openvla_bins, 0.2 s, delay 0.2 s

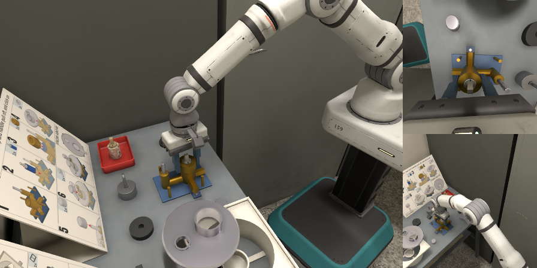R -40 84 798, 3 78 63, -87 33 -37, 49. Base. Camera 633, -3 -78 -63

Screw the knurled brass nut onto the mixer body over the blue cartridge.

128 129 128 129 192 181 91 128 128 128
